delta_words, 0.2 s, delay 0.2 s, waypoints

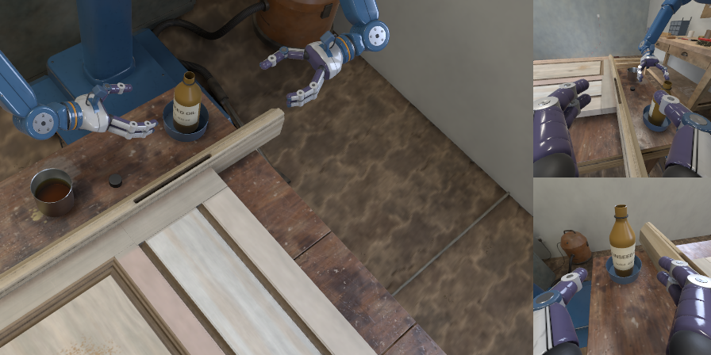R -110 1173 858, 80 35 49, 52 0 -85, 100, tips 0 -59 145, 12 58 147, -12 58 147. L 193 1055 875, -84 18 -51, -51 6 86, 90, tips 0 54 145, 12 -53 147, -12 -53 147. Camera 1315, 13 85 51, 99 -15 0

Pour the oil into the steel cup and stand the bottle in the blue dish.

done
